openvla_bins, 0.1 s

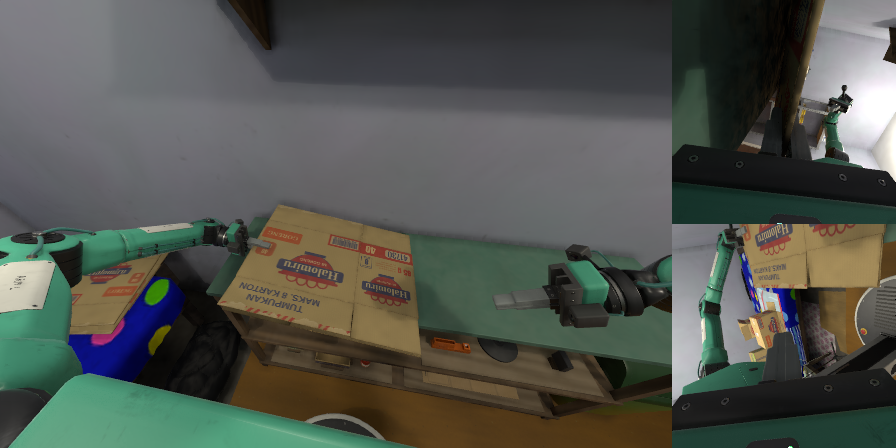R 293 138 396, -85 27 45, 49 70 51, 0. L -233 77 751, 97 24 -2, 16 -71 -68, 6. Base. Camera 1450, 0 -74 -68

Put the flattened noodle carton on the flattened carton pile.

128 128 128 128 128 128 0 128 128 128 128 128 128 0 128 128 128
